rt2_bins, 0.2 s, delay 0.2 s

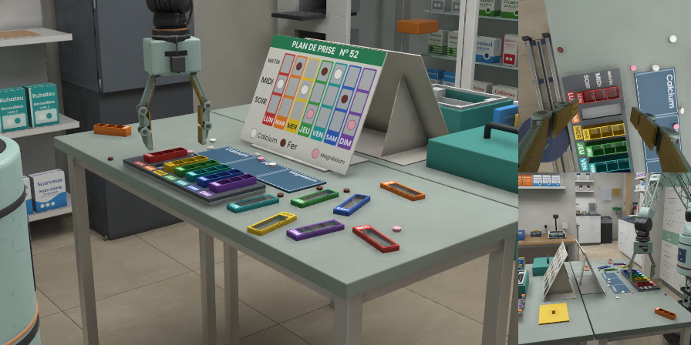R 683 419 73, -1 -2 -100, 96 -30 0, 118. Base. Camera -242 -1112 546, 58 76 -30, 79 -61 -1

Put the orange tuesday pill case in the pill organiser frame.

0 131 165 128 129 128 110 84 128 128 128
